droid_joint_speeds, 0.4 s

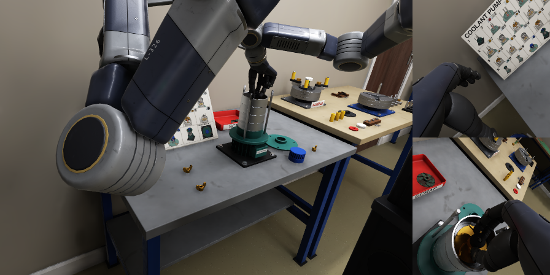R joints 15 60 -79 79 27 -114 119, 523 -128 238, 0 0 -100, 39 -92 0, 21, tips 13 28 124, 24 65 125, 6 64 125, -10 42 56, -22 42 51. L joints 92 41 -67 127 47 -95 8, 383 330 336, 0 0 -100, -100 0 0, 96, tips 15 12 123, 21 -106 124, 4 -106 125, -13 -107 122, -28 -104 102. Torso joints 708. Base. Camera -221 424 491, 81 -40 -43, -41 -91 8

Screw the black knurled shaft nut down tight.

[0.63, 0.07, -0.50, 0.69, -0.08, 0.81, -1.04, 0.72, 0.001, -0.008, 0.001, 0.000, 0.004, 0.000, 0.000, 0.008, 0.001, 0.000, 0.000, 0.000, 0.000, 0.000, 0.000, 0.01, -0.01, -0.01, 0.01, -0.01, 0.00, -0.01, 0.00, 0.000, 0.000, 0.000, 0.000, 0.000, 0.000, 0.000, 0.000, 0.000, 0.000, 0.000, 0.000, 0.000, 0.000, 0.000, 0.003, 0.000, 0.000, 0.000]
